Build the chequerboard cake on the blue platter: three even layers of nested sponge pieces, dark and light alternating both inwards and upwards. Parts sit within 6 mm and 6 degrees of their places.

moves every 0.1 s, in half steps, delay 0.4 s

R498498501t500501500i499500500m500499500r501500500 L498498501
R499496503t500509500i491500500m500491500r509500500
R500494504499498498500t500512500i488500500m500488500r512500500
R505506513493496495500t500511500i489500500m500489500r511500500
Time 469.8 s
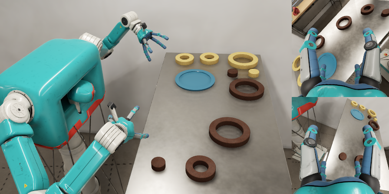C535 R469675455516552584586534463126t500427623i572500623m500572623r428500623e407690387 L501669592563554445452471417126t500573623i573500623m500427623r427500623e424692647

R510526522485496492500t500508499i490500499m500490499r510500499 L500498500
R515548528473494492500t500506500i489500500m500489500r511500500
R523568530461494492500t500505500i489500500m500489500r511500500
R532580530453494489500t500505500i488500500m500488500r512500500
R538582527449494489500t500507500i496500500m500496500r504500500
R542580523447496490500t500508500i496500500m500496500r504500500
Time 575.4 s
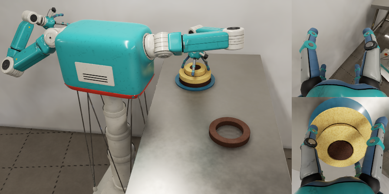C535 R553719628500600501404499529126t500427623i592500612m500572623r406500611e585650565 L359669689554554564584471453126t500573623i573500623m500427623r427500623e306692610

R500480500r496500496
R500490500
hold
hold
hold
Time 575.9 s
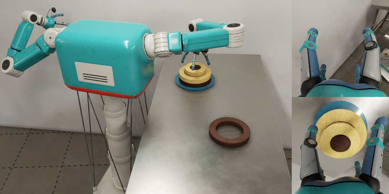C535 R553711628500600501404499529126t500427623i592500612m500572623r408500612e585646564 L359669689554554564584471453126t500573623i573500623m500427623r427500623e306692610

B497500494
B490500482
Rr498500498 B482500467
R497494490 L498496492 B476500455
R499496494r496500496 B470499444
L504498503 B465499432
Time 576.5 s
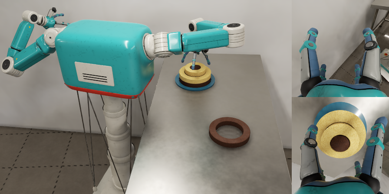C535 R553710627499600500404499530126t500427623i592500612m500572623r408500612e585645562 L360669689555555563583471452126t500573623i573500623m500427623r427500623e305692610

B463499423
R497496495i502500498 B461498417
L500498500 B461497412
Ri504500496 B463497408
B467496410
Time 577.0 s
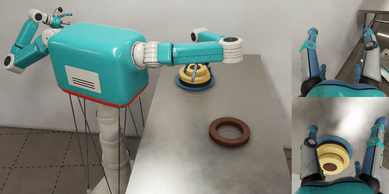C535 R552710592500600501411499546126t500427623i592500612m500572623r408500612e573645527 L372669688565554553573471438126t500573623i573500623m500427623r427500623e305692619

Rr498500498 B471496414
B477496424
B484495437
Rr498500498 L501498502 B493495456
R503500505
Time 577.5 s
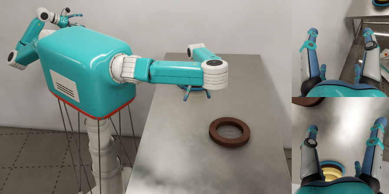C535 R542710551500600501423499564126t500427623i592500612m500572623r408500612e548645482 L387669682575554538559471424126t500573623i573500623m500427623r427500623e306692630

L499500503
R499496503i502500498
R496496497 L493496495
hold
Ri502500498
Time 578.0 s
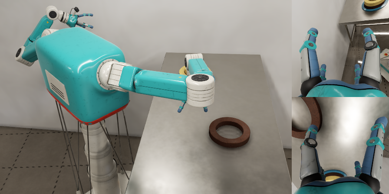C535 R537710531500600501432499573126t500427623i592500612m500572623r410500614e532645459 L400669682579554528549471417126t500573623i573500623m500427623r427500623e314692641

R501498502
hold
hold
R512504493501496497500t500502500i506500495m500498500r494500494 B500500500
R527512487499492494500t500510500m500489500
